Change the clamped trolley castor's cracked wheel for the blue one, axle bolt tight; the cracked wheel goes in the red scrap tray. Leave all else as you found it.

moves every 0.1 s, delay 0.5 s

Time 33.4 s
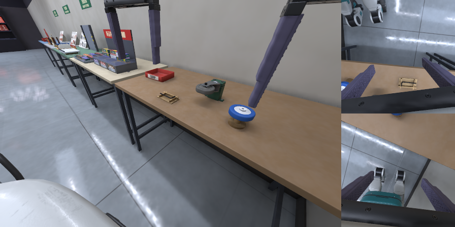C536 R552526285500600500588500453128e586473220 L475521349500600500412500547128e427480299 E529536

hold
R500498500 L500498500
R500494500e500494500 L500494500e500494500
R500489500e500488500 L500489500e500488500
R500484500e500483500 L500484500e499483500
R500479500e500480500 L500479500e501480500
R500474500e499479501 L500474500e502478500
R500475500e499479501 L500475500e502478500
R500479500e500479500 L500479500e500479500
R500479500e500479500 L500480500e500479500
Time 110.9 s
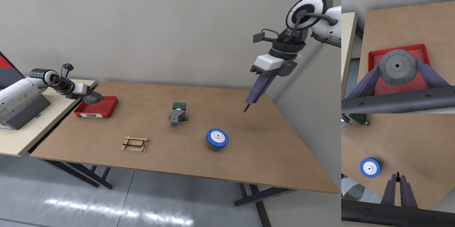C546 R581575340500600500593500537012e619520276 L387609386501582557600500498093e384553272 E500546

L500523501501499500500
L500524501
L500523500
L500519500
L500515500
L500508500
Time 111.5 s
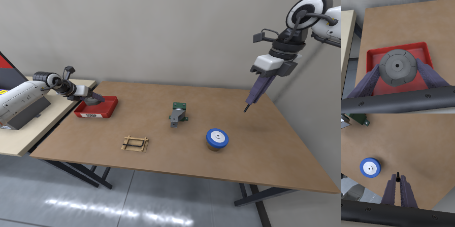C546 R581575340500600500593500537012e619520276 L387613386501582557600500498093e384555272 E500546

L500504500500500500519
hold
L500500500
hold
hold
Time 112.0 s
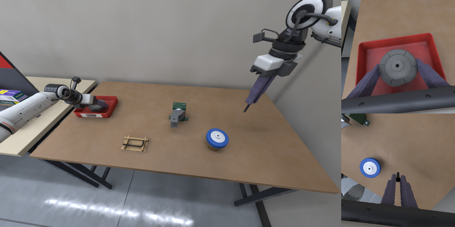C546 R581575340500600500593500537012e619520276 L386625386500582558600500499093e386559273 E500546

hold
L500498498
L500493495
L500484492
L501474491
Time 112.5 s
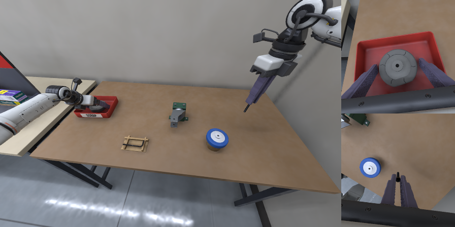C546 R581575340500600500593500537012e619520277 L387626386500582558600500499112e387560273 E500546

L506467489500501500500
L514466487500502499508
L527473484499503499500
L540483482499505500500
L547489480500506500500e494493494
L550492479500506500500
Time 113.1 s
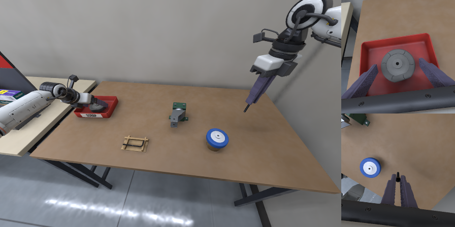C546 R581575340500600500593500537012e619520277 L387619383500582558600500499112e383557269 E500546

L551492479499506500500
L552493479499507499500
L551492480500507499500
L551492479499506500500
L551492479499506500500
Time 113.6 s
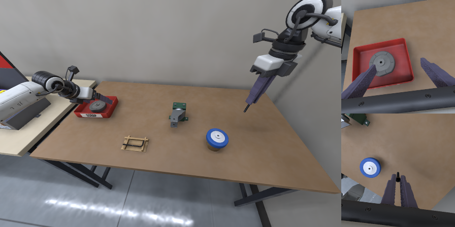C546 R581575340500600500593500537012e619520276 L404606374504581558600500492120e377552264 E500546

L551492480500506500500
L550492479500506500500
L551492479499506499500
L551492479499506499500e518501520
L551492480500506500500e519500521
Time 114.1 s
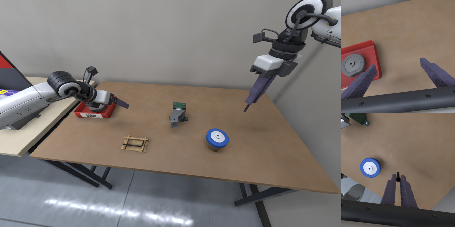C546 R581575340500600500593500537012e619520277 L432602363511582557598500481120e379553266 E500546

L551492479500506500500
L551492479499507500500
L550492479500507500500
L551492479500506500500
L551495479500506500500
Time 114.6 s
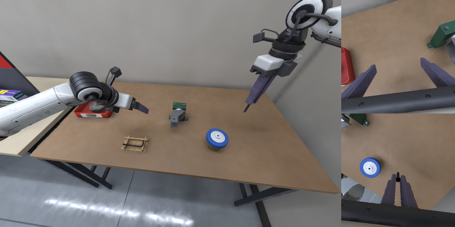C546 R581575340500600500593500537012e619520277 L460597352517582555595500470120e386555275 E500546

L551498480500506499500
L550503480499507499500
L550508480500507500500
L551511480500507500500e539504511
L551512479500508500500
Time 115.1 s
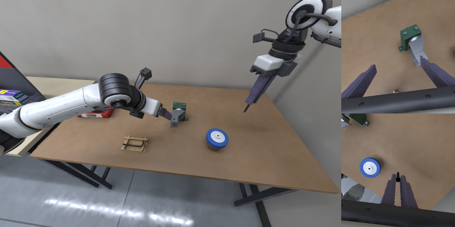C546 R581575340500600500593500537012e619520277 L489593340523582553591500459120e402556288 E500546

L550512480500508499500
L549512480500507499500
L547511480500507500500
L544510482500506500500
L532507487500505499500
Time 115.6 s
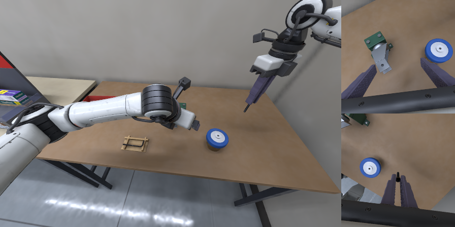C546 R581575340500600500593500537012e619520277 L517595329529582549585500448120e424558296 E500546

L519504492500503499500
L509502496
hold
L500500500
hold
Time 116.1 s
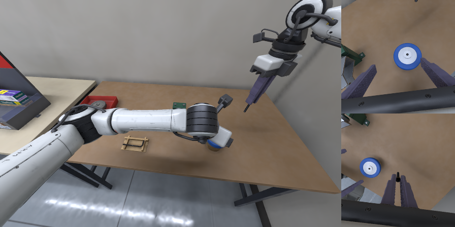C546 R581575340500600500593500537012e619520277 L544602319535582545578501437120e447560298 E500546

hold
hold
L501503502
L503508504
L506514507500501500500
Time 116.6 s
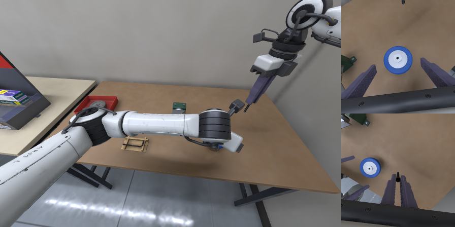C546 R581575340500600500593500537012e619520277 L549603317537582544576500435120e451561297 E500546

L508518509
L509519510
L509519510
L507516508
L505511506
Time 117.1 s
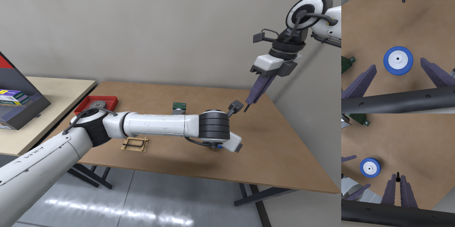C546 R581575340500600500593500537012e619520277 L550605318537582543576500435120e451562297 E500546

L503507504
L502504502
L501502501
hold
hold
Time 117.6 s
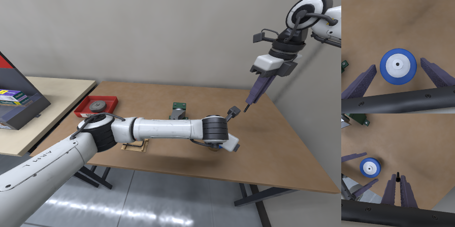C546 R581575340500600500593500537012e619520276 L554615323537582543576500434120e454565295 E500546

L500500500500500500460
L500500500500500500460
L500500500500500500460
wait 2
L500500500500500500460
L500500500500500500490
L500500500500500500490
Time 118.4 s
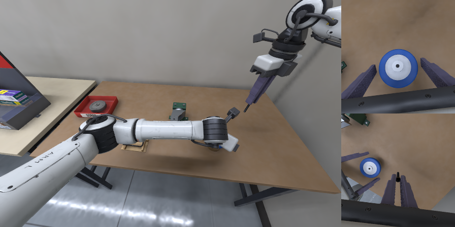C546 R581575340500600500593500537012e619520277 L555617324538582543576500434120e455566295 E500546

L500500500500500500490
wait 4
L500498500
L500496500
L500490500
L498486500500499500500
L488485499500497500500
L476487497500494500500
L462493496500490500500
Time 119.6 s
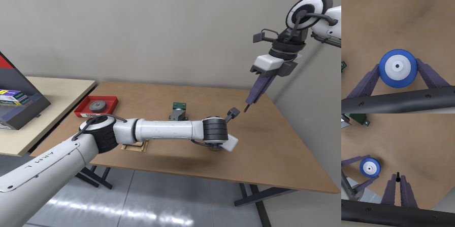C546 R581575340500600500593500537012e619520277 L555617324537582543576500435093e455566295 E500546

L452498495500487500500
L446500495500485500500
L444501495500485501500
L447502498500486501500
L451501503500488501500
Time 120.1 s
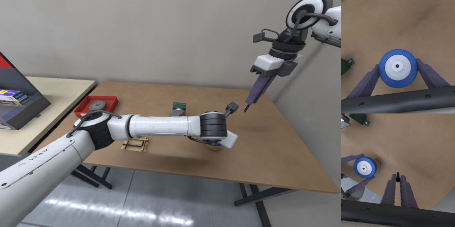C546 R581575340500600500593500537012e619520276 L550610323536582545579500438093e451564296 E500546

L458501507499490501500
L465501510499492500500
L475501509500495500500
L485501506500497501500
L493500503
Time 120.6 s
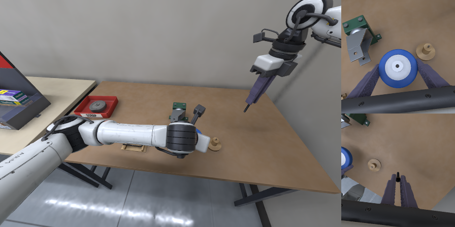C546 R581575340500600500593500537012e619520276 L521610321523581553592500460093e432567294 E500546

Le498496501
hold
hold
hold
hold
